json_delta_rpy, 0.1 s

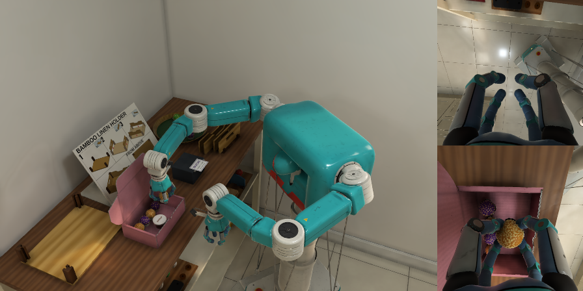R 568 -198 119, -8 -11 -99, 6 99 -12, 28, tips 0 -21 122, 22 0 122, 0 20 122, -20 0 122. L 458 75 98, 0 0 -100, 0 -100 0, 26, tips 0 20 123, 19 0 123, 0 -19 123, -19 0 123. Base. Camera 861 974 1261, -34 -73 -60, -90 43 -2

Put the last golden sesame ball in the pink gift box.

{"right": {"position": {"x": -0.9, "y": -1.3, "z": -9.6}, "grip": 0.10}, "left": {"grip": 0.21}}
